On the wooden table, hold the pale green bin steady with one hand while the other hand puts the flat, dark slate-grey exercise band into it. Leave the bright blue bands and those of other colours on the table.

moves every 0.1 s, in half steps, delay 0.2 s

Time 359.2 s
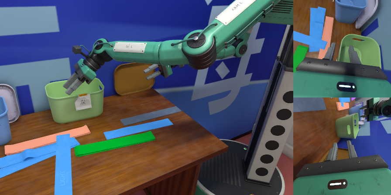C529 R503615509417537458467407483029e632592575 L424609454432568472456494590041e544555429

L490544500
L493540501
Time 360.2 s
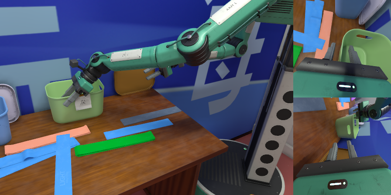C529 R503615509417537458467407483029e632592575 L421622454433568471456495590031e542556439

hold
hold
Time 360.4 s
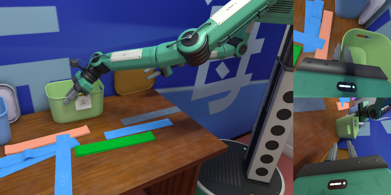C529 R503615509417537458467407483029e632592575 L421622454433568471456494590003e542556439

hold
hold
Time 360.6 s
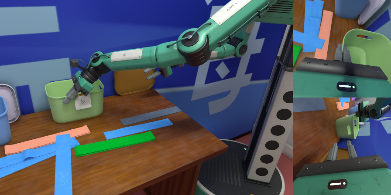C529 R503615509417537458467407483029e632592575 L421622454433568472456494590003e542556439

L506476498
L513456497
L536458507
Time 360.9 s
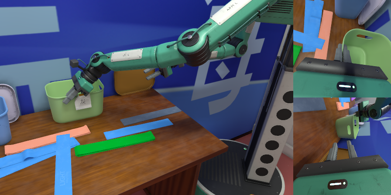C529 R503615509417537458467407483029e632592575 L421622454433568472456494590003e542556437

L562472515
L573484519
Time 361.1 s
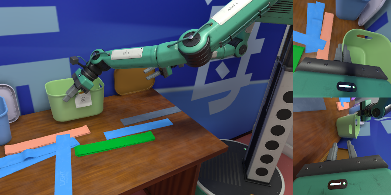C529 R503615509417537458467407483029e632592575 L423617453433568471456495590003e544557432

L577490521
L578496525500498500500
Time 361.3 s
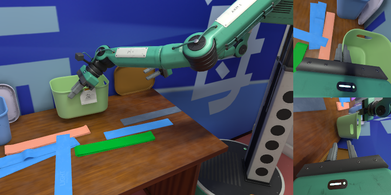C529 R503615509417537458467407483029e632592575 L428615455433568471456495590003e547558429

L577498526
L576500529
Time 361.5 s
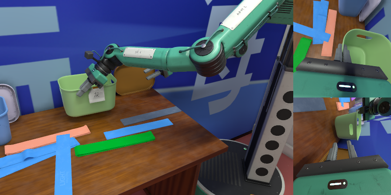C529 R503615509417537458467407483029e632592575 L437614457433568471456495590003e552560423

L576500532
L573502534
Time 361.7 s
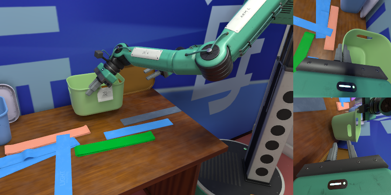C529 R503615509417537458467407483029e632592575 L445614459433568470456495589003e556562420

L566508532500498500500
L543518522
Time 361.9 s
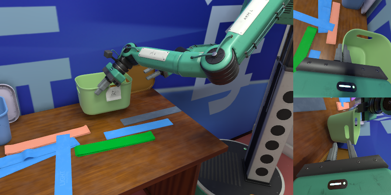C529 R503615509417537458467407483029e632592575 L453615462433568470456495589003e560563417

L520526512
L506526508
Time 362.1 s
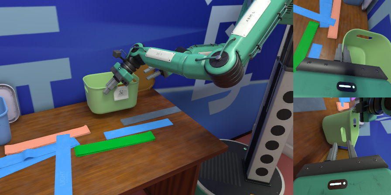C529 R503615509417537458467407483029e632592575 L461616466433568470455495589003e563565417

L502520506
L501510502
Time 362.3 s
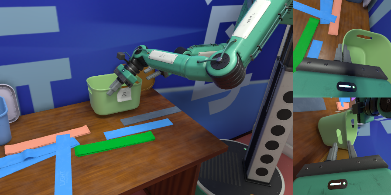C529 R503615509417537458467407483029e632592575 L463619467433568469455496589003e564567418

L504504499498500501537
L503502500497500500500
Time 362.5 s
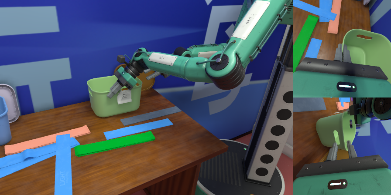C529 R503615509417537458467407483029e631592575 L463621468433568470455495589003e564567418

L501498502
hold
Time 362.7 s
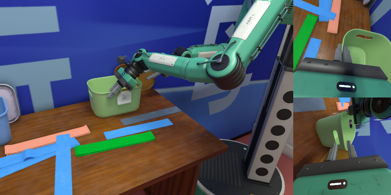C529 R503615509417537458467407483029e632592575 L463622467433568470455494589026e564568419

hold
hold
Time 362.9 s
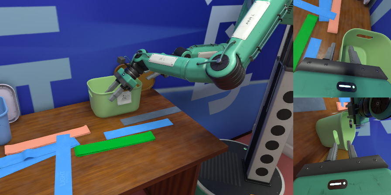C529 R503615509417537458467407483029e632592575 L463622468433568470455495589040e564568419

hold
L504462502e499496496
Re492498509 L508434504
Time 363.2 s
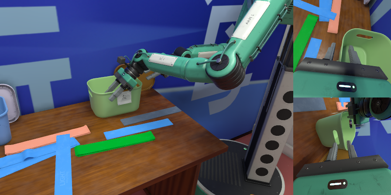C529 R503615509417537458467407483029e632592575 L463622468433568470455495589040e564568419

Re486498518 L508450504
Re483500524
